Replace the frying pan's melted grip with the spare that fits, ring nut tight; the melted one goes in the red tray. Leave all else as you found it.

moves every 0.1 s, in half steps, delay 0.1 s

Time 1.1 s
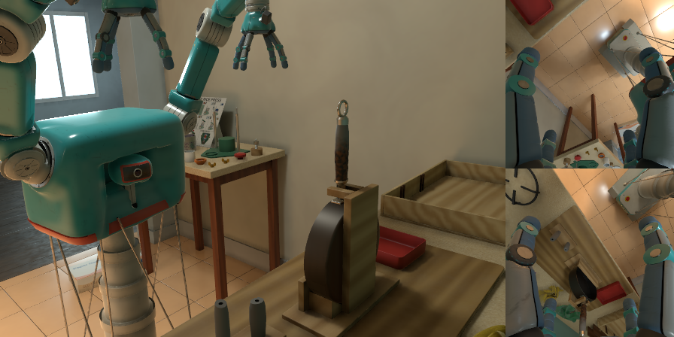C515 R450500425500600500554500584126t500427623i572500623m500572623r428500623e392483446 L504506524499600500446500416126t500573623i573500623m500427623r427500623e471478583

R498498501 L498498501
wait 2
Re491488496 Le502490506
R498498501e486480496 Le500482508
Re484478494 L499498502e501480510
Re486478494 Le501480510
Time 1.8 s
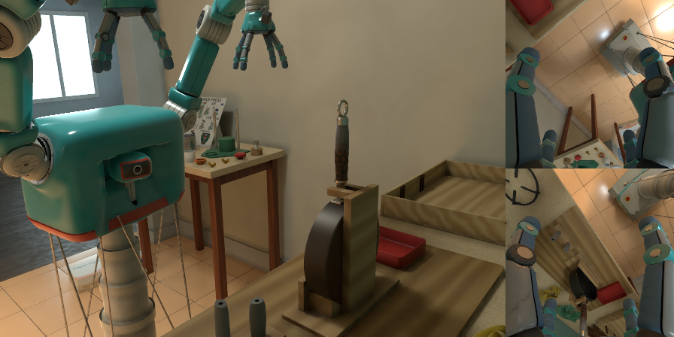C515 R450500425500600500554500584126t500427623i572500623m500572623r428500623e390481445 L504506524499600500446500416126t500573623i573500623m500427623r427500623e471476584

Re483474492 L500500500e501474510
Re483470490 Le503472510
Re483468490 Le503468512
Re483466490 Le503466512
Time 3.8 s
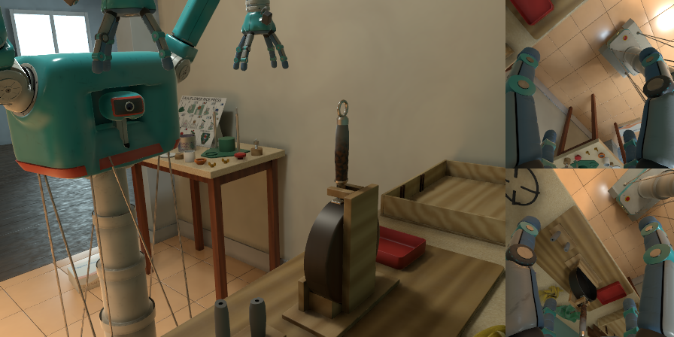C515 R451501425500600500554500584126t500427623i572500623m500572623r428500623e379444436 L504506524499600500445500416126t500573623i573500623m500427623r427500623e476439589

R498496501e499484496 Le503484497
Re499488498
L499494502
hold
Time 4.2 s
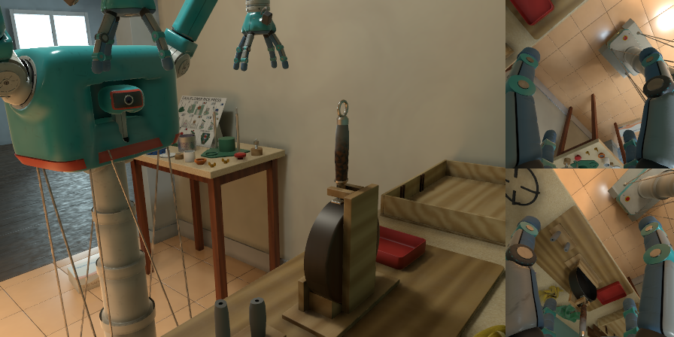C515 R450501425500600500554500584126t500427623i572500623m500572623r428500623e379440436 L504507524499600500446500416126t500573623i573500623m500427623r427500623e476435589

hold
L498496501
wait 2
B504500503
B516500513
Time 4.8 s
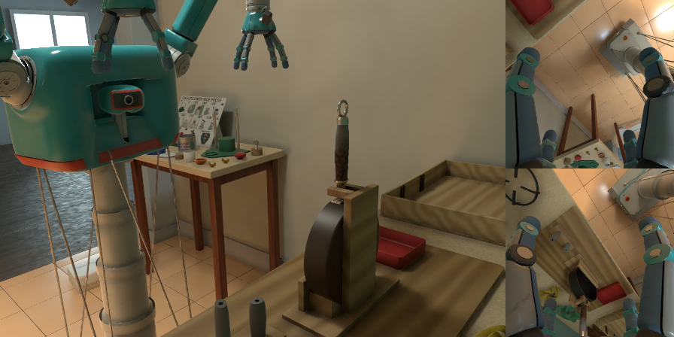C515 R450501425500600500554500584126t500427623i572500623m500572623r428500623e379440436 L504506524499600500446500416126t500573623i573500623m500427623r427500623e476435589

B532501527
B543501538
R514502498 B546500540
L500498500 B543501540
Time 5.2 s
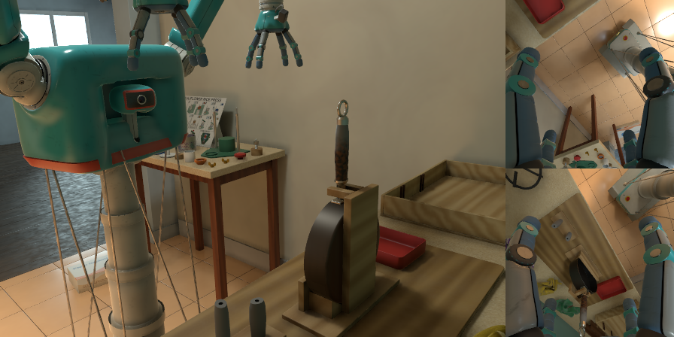C515 R468500423500600500549500587126t500427623i572500623m500572623r428500623e397440429 L516506525499600500451500413126t500573623i573500623m500427623r427500623e484435588

B533502528
R491492505 B518504508
R490494503 L492494502 B512505489
B519504475
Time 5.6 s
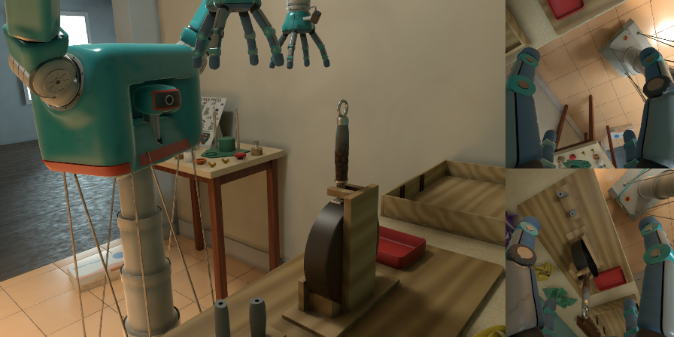C515 R492501422500600500540500592126t500427623i572500623m500572623r428500623e419440422 L529507529499600500459500409126t500573623i573500623m500427623r427500623e491435588

B532503457
R510504493 B544502437
L514504490 B551501424
B552500417
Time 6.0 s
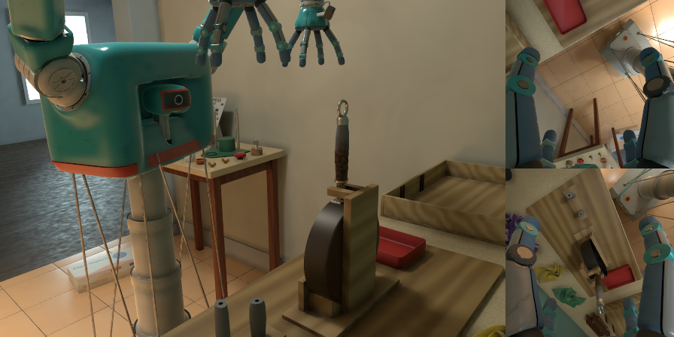C515 R495500412500600500546500589126t500427623i572500623m500572623r428500623e424440415 L540506515499600500454500411126t500573623i573500623m500427623r427500623e507435577

B548497428
B540494450
B527493473
B512491498
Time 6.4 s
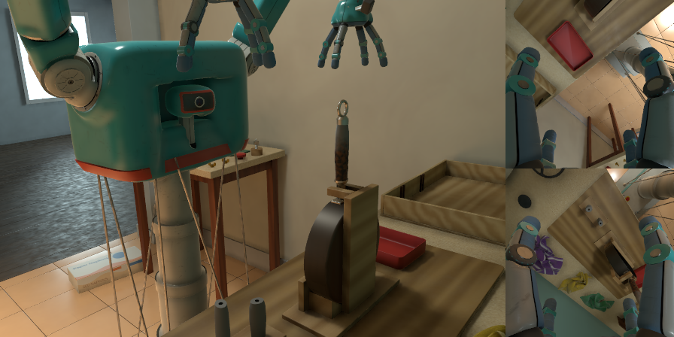C515 R488500390500600500564500577126t500427623i572500623m500572623r428500623e419440409 L554506481499600500436500424126t500573623i573500623m500427623r427500623e535435549

R496492509 L493494512
L490492515
R495496504
hold
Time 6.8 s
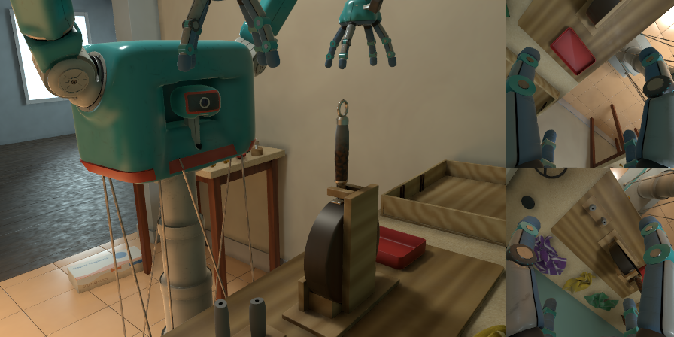C515 R490500389500600500564500577126t500427623i572500623m500572623r428500623e421440408 L556506480499600500435500424126t500573623i573500623m500427623r427500623e537435547

hold
hold
hold
hold
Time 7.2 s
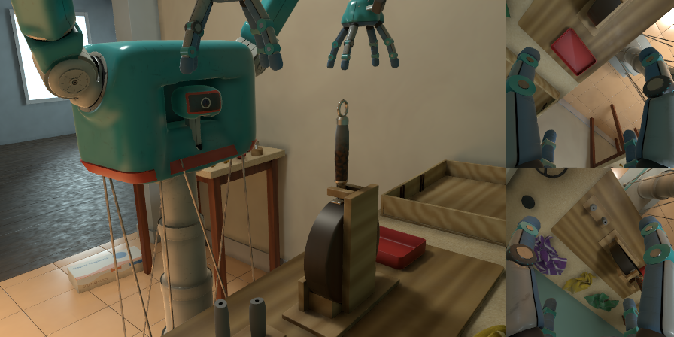C515 R491501388500600500564500577126t500427623i572500623m500572623r428500623e421440407 L557506479499600501435500424126t500573623i573500623m500427623r427500623e537435547

hold
R498518501500490500500t500505500i495500500m500495500r505500500e496512485 L497500488500512500500t500495500i495500500m500505500r505500500e511508495 B500500500
R495536504500478500500t500512500i488500500m500488500r512500500e491524469 L488500479499526498500t500488500i488500500m500512500r512500500e522516490
R490550503500470500500e488534460 L484498471499532498500t500488500i488500500m500512500r512500500e525522485
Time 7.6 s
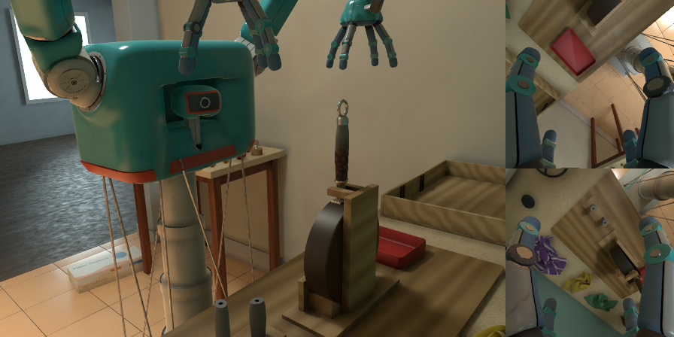C515 R491502388500600500562500579126t500429623i571500623m500571623r429500623e421441406 L556506479499600500433500426126t500572623i572500623m500428623r428500623e538436546

R490558503500466500500t500510499i490500499m500490499r510500499e487542454 L485498469500534500500t500490500i489500500m500511500r511500500e524522481
R491560505500464500500t500506500i490500500m500490500r510500500e490542457 L485500469500536500500t500494500i489500500m500511500r511500500e516518475
R491560505500464500500t500505500i489500500m500489500r511500500 L485500469500536500500t500495500i489500500m500511500r511500500
R491562505500464500500t500505500i488500500m500488500r512500500 L483500469500534500500t500495500i489500500m500511500r511500500
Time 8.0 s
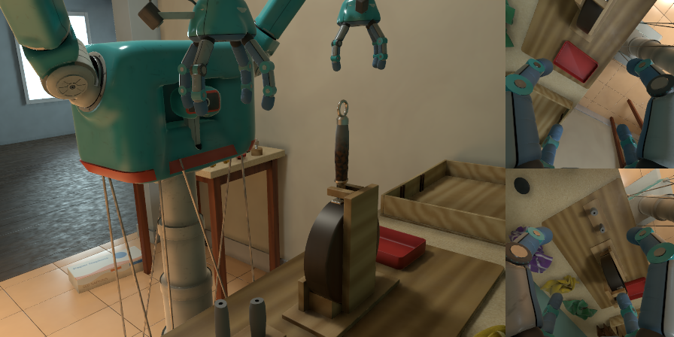C515 R489515388500600500540500591102t500442623i557500623m500557623r443500623e418449397 L553507472500600500416500446101t500558624i557500624m500443624r443500624e543440542

R489562505502464499500t500506500i489500500m500489500r511500500 L483498469500534500500t500494500i489500500m500511500r511500500
R489560505502464499500t500507500i489500500m500489500r511500500 L485498469500536500500t500493500i489500500m500511500r511500500
R491560505500464500500t500508500i488500500m500488500r512500500 L485500469500536500500t500492500i488500500m500512500r512500500
R492560502500464500500t500509500i488500500m500488500r512500500 L482500468500536500500t500491500i488500500m500512500r512500500
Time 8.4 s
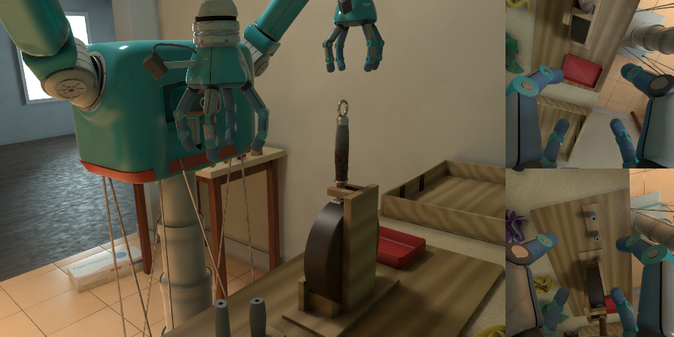C515 R487529389500600500514500599082t500449623i544500623m500544623r456500623e418455392 L550507465500600501405500470081t500551624i544500624m500456624r456500624e544443536

R490560503500464500500t500509500i488500500m500488500r512500500 L483500469500534500500t500491500i489500500m500511500r511500500
R488560503499464498500t500511500i494500500m500494500r506500500 L485500469500534500500t500489500i494500500m500506500r506500500
R491560505499464498500t500512500i495500500m500495500r505500500 L485500469498534501500t500488500i495500500m500505500r505500500e494510471
R491562505500464500500t500504499i497500499m500497499r503500499 L483498469498536501500t500497499i494500498m500506498r506500498
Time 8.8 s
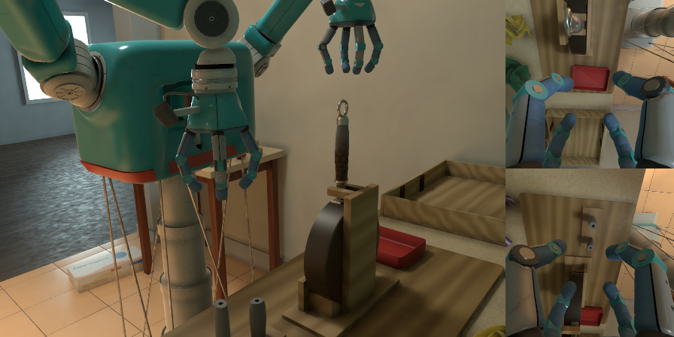C515 R485543390500600500486500599058t500460623i531500623m500531623r469500623e419461388 L547508457500600501400500497058t500540624i532500624m500468624r468500624e544447529

R491562505500464500500t500507498i487500496m500487496r513500496 L483498469500536500500t500489497i482500494m500518494r518500494
R490566503500464500500t500504500i499500500m500499500r501500500e518528489 L485500469500534500500t500497499i497500499m500503499r503500499
R490572503500464500500t500507499i492500498m500492498r508500498e522530490 L485500469499534498500t500489497i489500496m500511496r511500496
R493578504500468500500t500514495i484500493m500484493r516500493 L485500469499536498500t500500501i509500503m500491503r491500503
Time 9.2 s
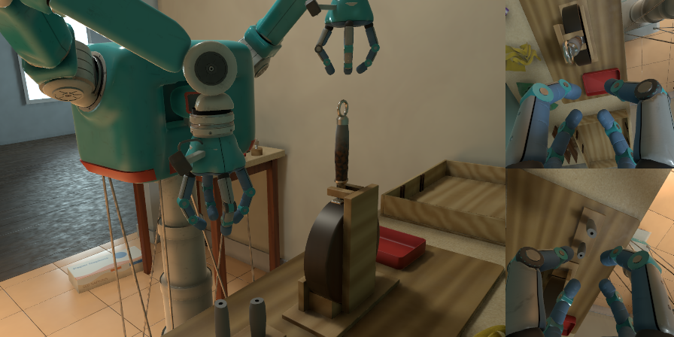C515 R484558390500600500459500591041t500469622i524500621m500524621r476500621e422467385 L544508450499600500403499524036t500529622i520500620m500480620r480500620e542450522

R495578504500472500500t500500501i505500501m500505501r495500501 L485498469500536500500
R499566502499478498500 L485498469500534500500
R498548501499486498500t500493503 L483500469500534500500
R498524501500492500500 L484498473500532500500
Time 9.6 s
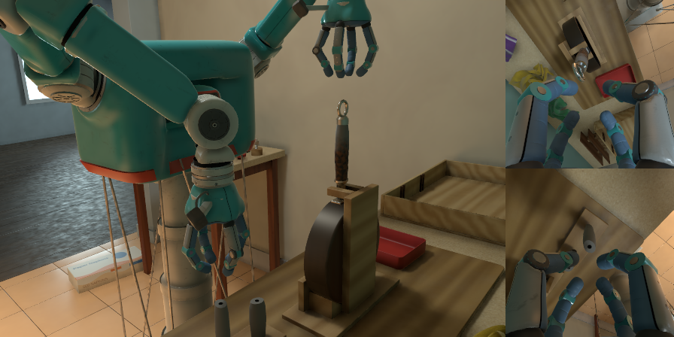C515 R483575390500600500440500580036t500473622i523500621m500523621r477500621e428476383 L541508443500600500413500549043t500528623i528500623m500472623r472500623e540454515

L488498479500530500500
L492498488500546500500
R499496502 L495498497500558500500e501506498
L499498502499540498500
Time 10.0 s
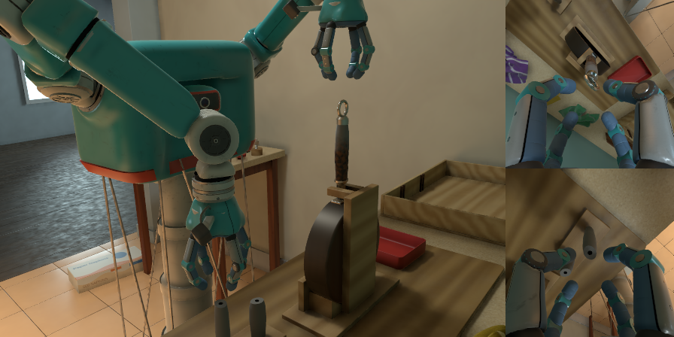C515 R483578390500600500437500578045t500471623i529500623m500529623r471500623e429478382 L538508437500600501431499572045t500529623i529500623m500471623r471500623e539458509

hold
L499496502498502501500
hold
hold
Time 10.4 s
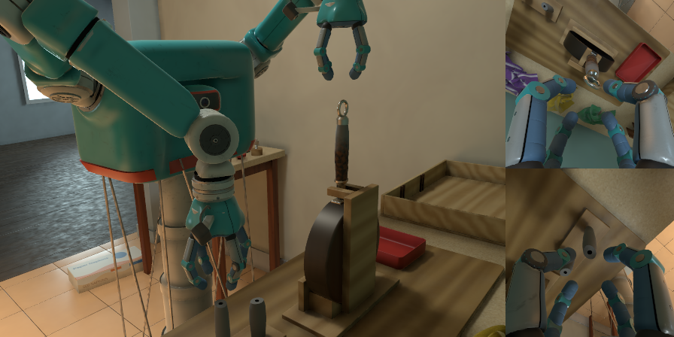C515 R483578390500600500437500578045t500471623i529500623m500529623r471500623e429478382 L538509438500600500445500583045t500529623i529500623m500471623r471500623e539458510

hold
hold
R498496501 L497496503
R499494502 L497494503
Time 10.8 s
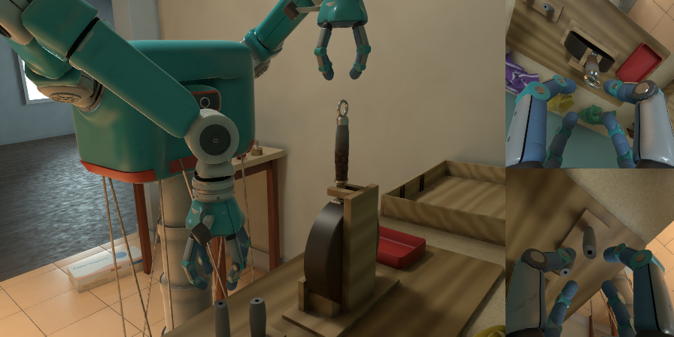C515 R483578390500600500437500578045t500471623i529500623m500529623r471500623e429478382 L538509438500600500445500583045t500529623i529500623m500471623r471500623e539458510

hold
hold
hold
L501520504502500499500t500499500i496500499m500504499r504500499
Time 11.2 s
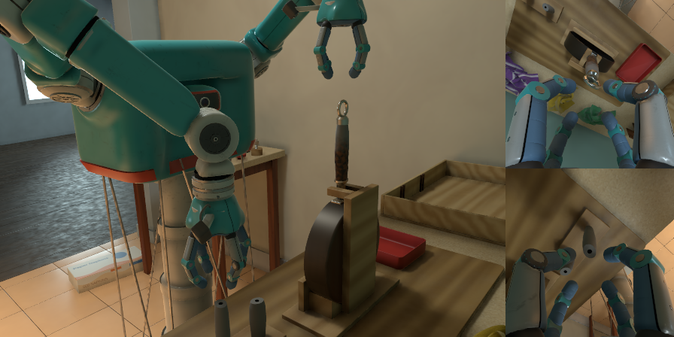C515 R483578391500600500437500578045t500471623i529500623m500529623r471500623e429478382 L538508438500600500445500583045t500529623i529500623m500471623r471500623e539457510

L504542505t500494498i490500497m500510497r510500497
L504550505t500498500i496500499m500504499r504500499
L504548505t500500501i502500501m500498501r498500501
L501546504
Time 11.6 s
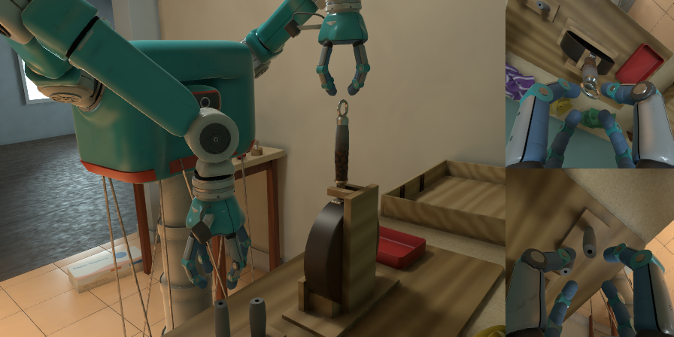C515 R483578391500600500437500578045t500471623i529500623m500529623r471500623e429478382 L539517438500600501445500583036t500526622i523500622m500477622r477500622e541460510

L499540502
L499538502
L499534502
L498518501
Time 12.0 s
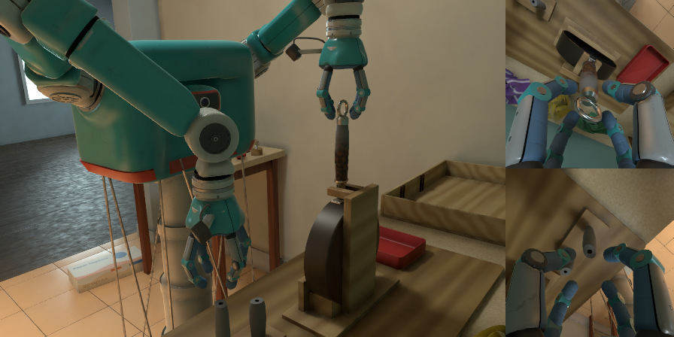C515 R483578391500600500437500578045t500471623i529500623m500529623r471500623e429478382 L539527439500600501445500583041t500527623i527500623m500473623r473500623e544463510

hold
hold
hold
L498500501500498500500t500491500i491500500m500509500r509500500e496496499
L500502500498496501500t500487500i488500500m500512500r512500500
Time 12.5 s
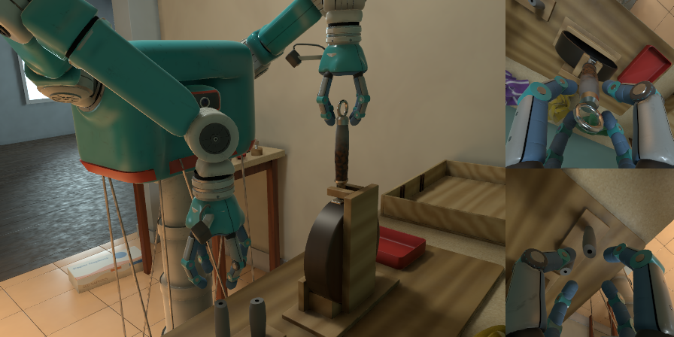C515 R483578391500600500437500578045t500471623i529500623m500529623r471500623e429478382 L539529439500600501445500583041t500527623i527500623m500473623r473500623e545464510

L498500501498494501500t500494499i494500499m500506499r506500499
L499500502500494500500t500491496i487500495m500513495r513500495
L499498502500494500500t500497500i496500500m500504500r504500500
L498496501500494500500t500493497i490500496m500510496r510500496
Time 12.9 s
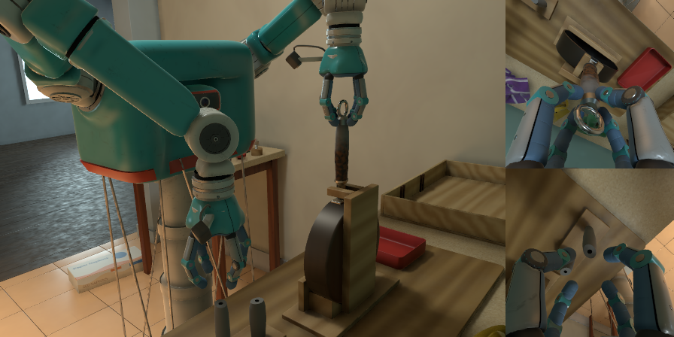C515 R483578391500600500437500578045t500471623i529500623m500529623r471500623e429478382 L539529439500600500441500581021t500517622i517500622m500483622r483500622e545464510

L498496501500492500500t500485492i479500488m500521488r521500488
L499498502500486500500t500483489i476500484m500524484r524500484
L499496502500470500500t500487493i481500489m500519489r519500489
R498496501 L498496501500452500500i482500490m500518490r517500490
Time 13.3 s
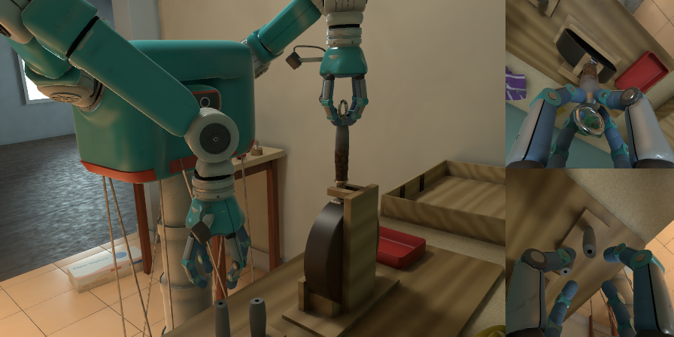C515 R483578391500600500437500578045t500471623i529500623m500529623r471500623e429478382 L539529439500600500436500577015t500514622i514500622m500486622r486500622e544464510

L498496501500428500500
L499496502500408500500m500517490e479480498
L499496502500400500500t500488493i483500490
L498496501499398498500
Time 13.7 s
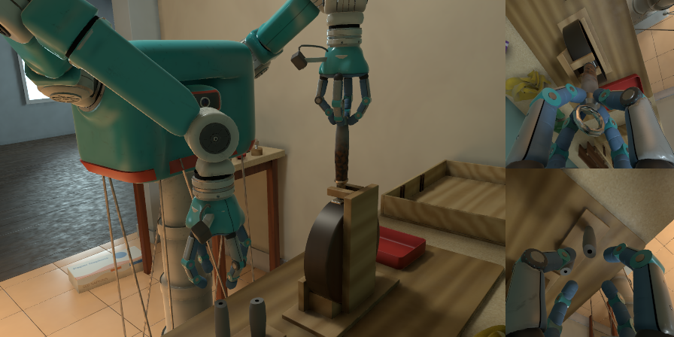C515 R483578391500600500437500578045t500471623i529500623m500529623r471500623e429478382 L539529439499600500406499534015t500514622i515500622m500486622r486500621e541461509

L498496501499398498500
L501496502498400501500e476482496
L501496502498400501500
L500496500500398500500t500487493i481500489m500518489r518500489
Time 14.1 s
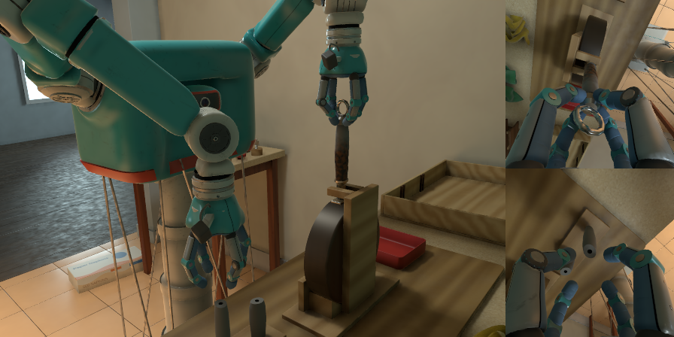C515 R483578391500600500437500578045t500471623i529500623m500529623r471500623e429478382 L539529439500600500409500459015t500514622i515500622m500486622r486500621e537457509

L498496501500398500500i482500490m500517490r517500490
L500496500498400501500e469482494
L501496502498400501500e480488495
L499496502500398500500i481500489m500519489r519500489e496498499
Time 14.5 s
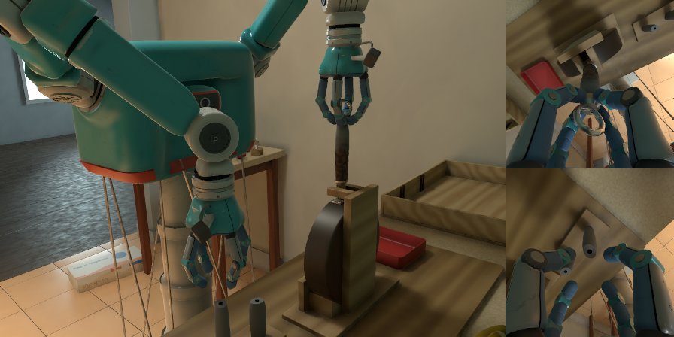C515 R483578391500600500437500578045t500471623i529500623m500529623r471500623e429478382 L539529439499600500462500407015t500514622i514500622m500486622r486500622e531454507

L500496500500398500500t500488493i483500490m500517490r517500490e500502500
L500496500500398500500e498500499
L499496502500398500500t500487493i482500489m500518489r518500489e498498499
L498496501500398500500t500485491i479500487m500521487r521500487e498498499
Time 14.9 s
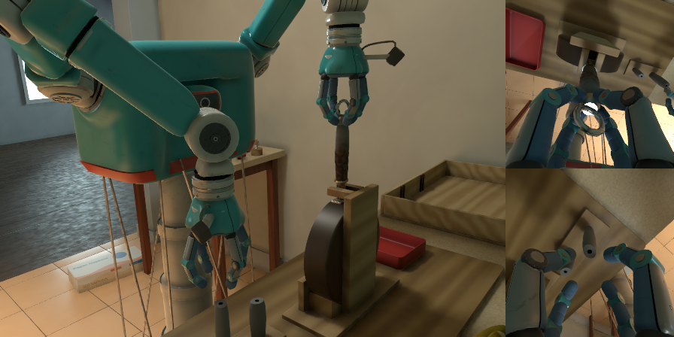C515 R483578391500600500437500578045t500471623i529500623m500529623r471500623e429478382 L539529439500600500538500407015t500514622i514500622m500486622r486500622e530454507

L500496500500400500500t500488493i483500490m500517490r517500490e498500501
L501496502500400500500e502502501
L499496502500398500500t500486492i480500488m500520488r520500488e502500501
L498498501500398500500t500487493i482500489m500518489r518500489e500500500
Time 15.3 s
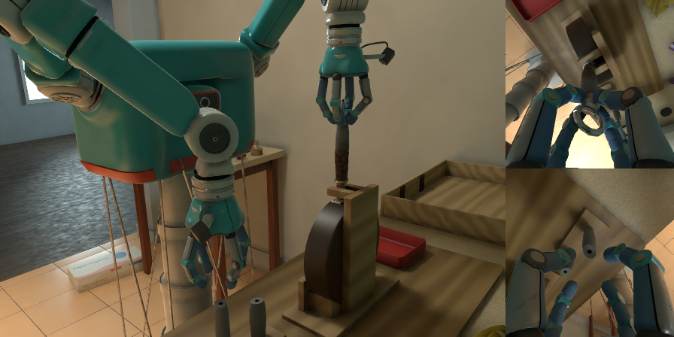C515 R483578391500600500437500578045t500471623i529500623m500529623r471500623e429478382 L539529439500600500591500459015t500514622i514500622m500486622r486500621e530454507

L498496501500398500500m500518490r518500490e498500501
L499496502500398500500r517500490e498500501
L498498501500398500500e496498501
L498498501498398501500e498498499
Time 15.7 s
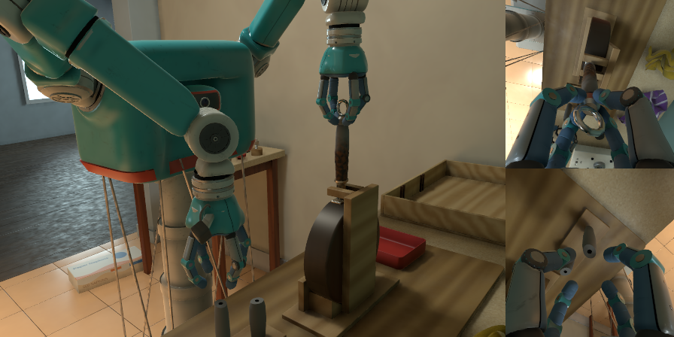C515 R483578391500600500437500578045t500471623i529500623m500529623r471500623e429478382 L539529439500600500594500535015t500514622i514500622m500486622r486500621e530454507

L499496502498400501500
L499496502500406500500
R498498501 L498498501500440500500
hold
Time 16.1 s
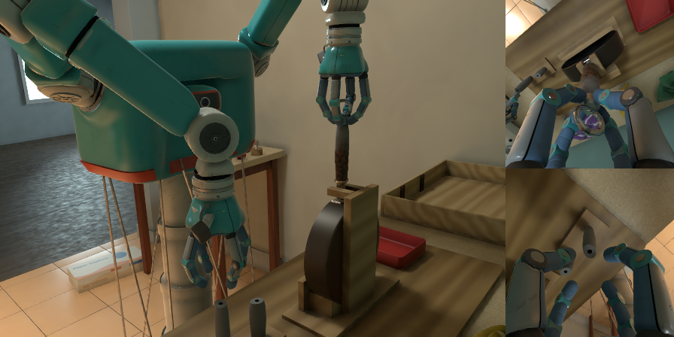C515 R483578391500600500437500578045t500471623i529500623m500529623r471500623e429478382 L539529439500600500545500589015t500514622i514500621m500486622r486500621e527452506

L500498500500498500500
hold
hold
L498496501500502500500t500490494i485500492m500514492r514500492
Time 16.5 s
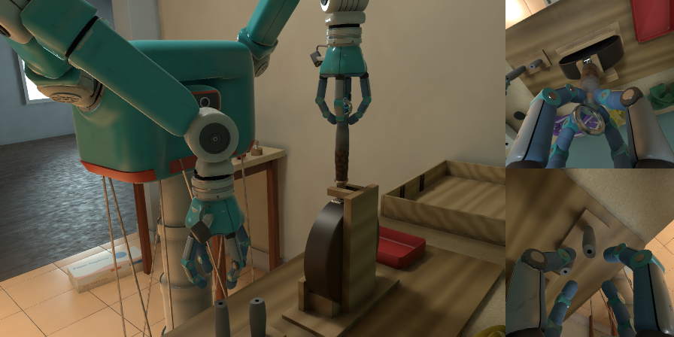C515 R483578391500600500437500578045t500471623i529500623m500529623r471500623e429478382 L539529439500600500537500593015t500514622i514500622m500486622r486500621e526452506

L498496501500508500500t500496499i495500498m500505498r505500498
L498496501500520500500t500501500i501500500m500499500r499500500
L498498501500536500500t500502500i502500500m500498500r498500500
L498498501499564498500t500503500i503500500m500497500r497500500
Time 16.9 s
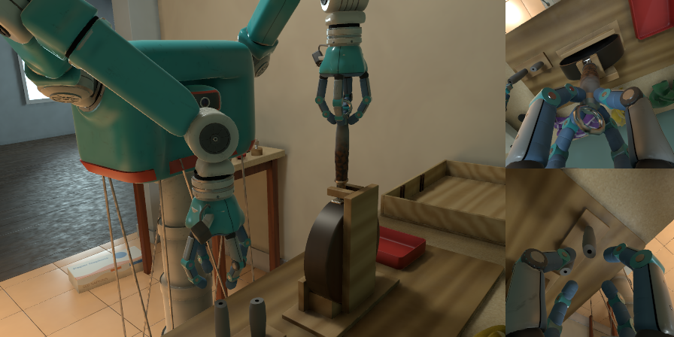C515 R483578391500600500437500578045t500471623i529500623m500529623r471500623e429478382 L539529439500600500543500590017t500515622i515500622m500485622r485500622e527452506

L499498502499590498500t500504500i504500500m500496500r496500500
L499498502502600499500t500506500i506500501m500494501r494500501
L499496502502604499500m500494501
L498496501500604500500i504500501r496500501
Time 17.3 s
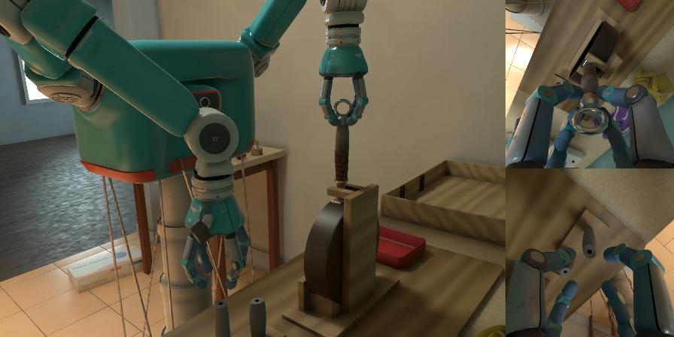C515 R483578391500600500437500578045t500471623i529500623m500529623r471500623e429478382 L539529439500600500587500549026t500520622i520500622m500481622r481500622e532454508

L496498501500604500500t500502501r497500501
L499498502500604500500i502500500m500498500
L499498502500604500500
L499498502500604500500i501500500
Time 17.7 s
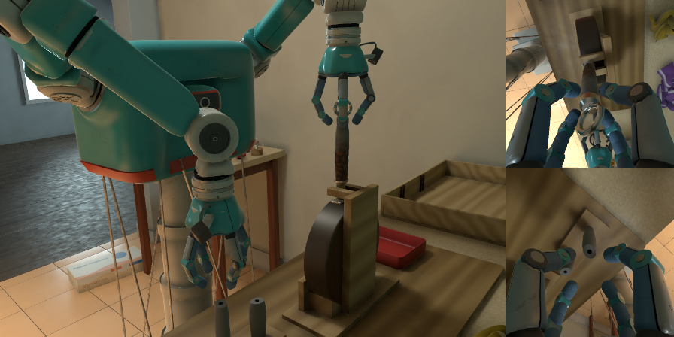C515 R483578391500600500437500578045t500471623i529500623m500529623r471500623e429478382 L539529439500600500596500472034t500524623i523500623m500477623r477500623e538458509

L498498501500604500500
L498496501499604498500e513514501
L499496502499602498500
L497496503500602500500
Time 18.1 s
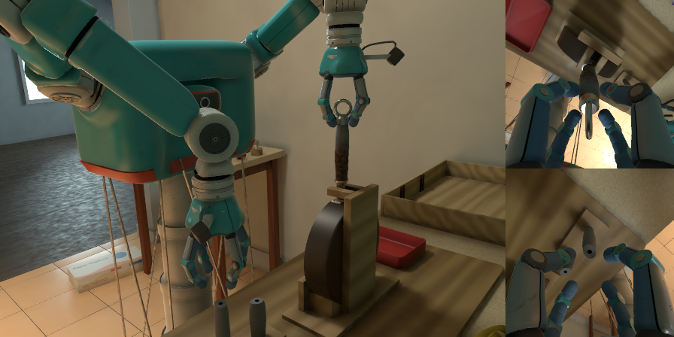C515 R483578391500600500437500578045t500471623i529500623m500529623r471500623e429478382 L539529438500600500547500412035t500524623i524500623m500476623r476500623e543462510

L498498501500604500500
L498498501500604500500
L498498501500604500500
L499498502500604500500e510514499
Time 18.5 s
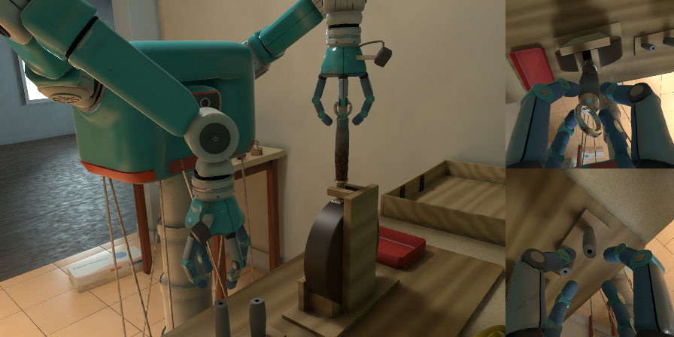C515 R483578391500600500437500578045t500471623i529500623m500529623r471500623e429478382 L539529439500600500471500404035t500524623i524500623m500476623r476500623e547467510

L499496502499604498500
L499496502499604498500
L499498502502604499500
L499498502502604499500
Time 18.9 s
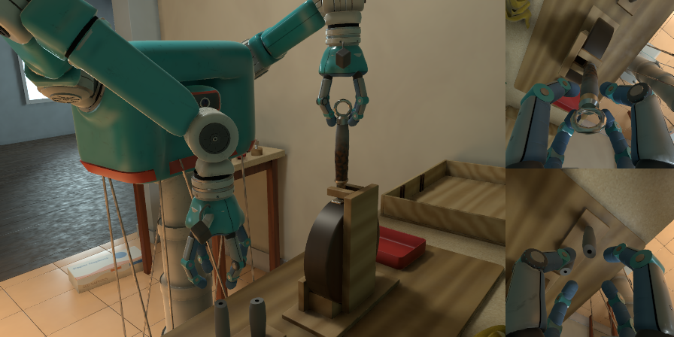C515 R483578391500600500437500578045t500471623i529500623m500529623r471500623e429478382 L539529439500600500411500454035t500524623i524500623m500476623r476500623e549470510

L498498501500604500500
L498498501500604500500
L498496501500602500500e504508499
L496496501500604500500
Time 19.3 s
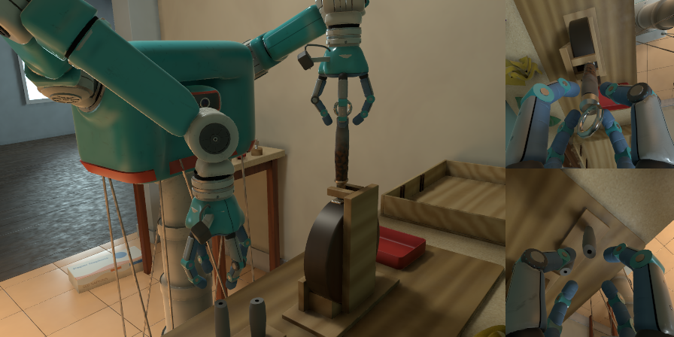C515 R483578391500600500437500578045t500471623i529500623m500529623r471500623e429478382 L539529439500600500405500530035t500524623i524500623m500476623r476500623e551475510

L496496501500598500500
L499498502500560500500
L501498502500520500500
hold
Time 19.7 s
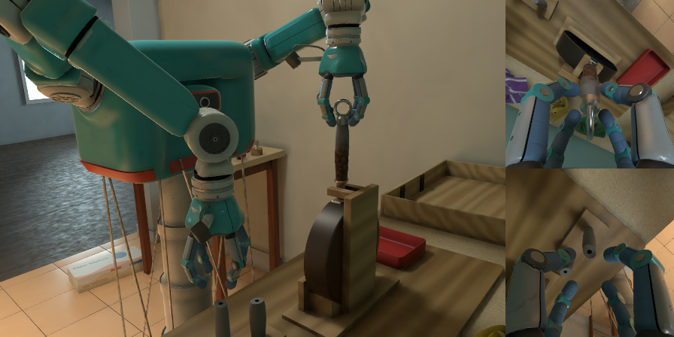C515 R483578391500600500437500578045t500471623i529500623m500529623r471500623e429478382 L539529439500600500442500582035t500524623i524500623m500476623r476500623e552476509

hold
L499496502499498498500t500495500i496500501m500503501r505500500
L499496502499496498500t500494500i496500501m500509501
L498496501500494500500t500494500i495500500m500504500r506500500
